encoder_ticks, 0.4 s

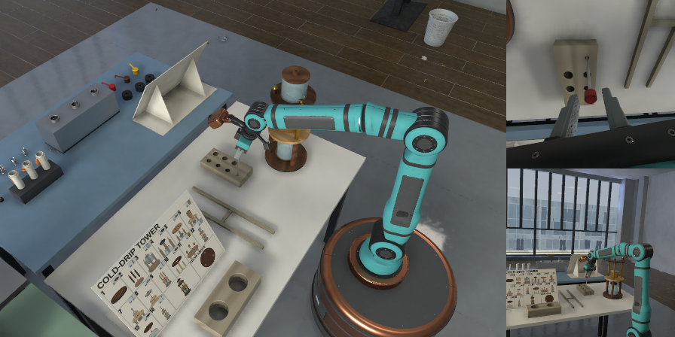R joints -14 0 107 1 54 -2, 697 166 183, 31 9 -95, -27 96 0, 34. Base. Camera 39 1045 1340, 37 -55 -75, -82 -58 2
1884,2047,3267,2057,2660,2028,34,0,0,2048

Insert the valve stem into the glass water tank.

1885,2049,3272,2057,2654,2027,34,0,0,2048
